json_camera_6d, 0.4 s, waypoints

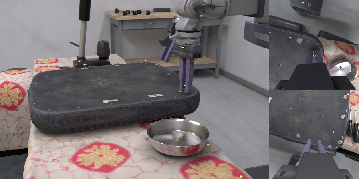R 117 -121 1181, -41 91 8, -47 -28 84, 22. L 153 -4 922, 1 95 32, 57 26 -78, 12. Camera 378, -1 -95 -32
{"right": {"position": [0.117, -0.121, 1.181], "rotation": [-0.785, -0.307, -0.538, -0.466, -0.280, 0.839], "gripper": 0.022}, "left": {"position": [0.153, -0.004, 0.922], "rotation": [0.824, -0.188, 0.535, 0.567, 0.261, -0.781], "gripper": 0.012}}

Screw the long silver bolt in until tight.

{"right": {"position": [0.117, -0.121, 1.181], "rotation": [-0.785, -0.307, -0.538, -0.466, -0.280, 0.839], "gripper": 0.022}, "left": {"position": [0.154, -0.004, 0.922], "rotation": [0.242, -0.313, 0.918, 0.970, 0.070, -0.232], "gripper": 0.019}}
